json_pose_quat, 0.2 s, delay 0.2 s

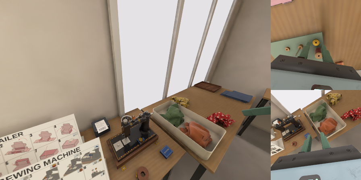R 376 -409 1249, 66 17 -73, 24 -97 -1, 30. L -2 829 856, 1 0 -100, 98 18 1, 39. Base. Camera 116 2 1464, 89 2 -45, 2 -100 0
{"right": {"position": [0.376, -0.409, 1.249], "rotation": [0.050, -0.924, -0.112, -0.363], "gripper": 0.030}, "left": {"position": [-0.002, 0.829, 0.856], "rotation": [0.002, 0.641, 0.767, 0.002], "gripper": 0.039}, "base": [0.000, 0.000, 0.000]}

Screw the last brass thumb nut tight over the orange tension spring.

{"left": {"position": [-0.004, 0.831, 0.847], "rotation": [0.002, 0.621, 0.784, 0.002]}}
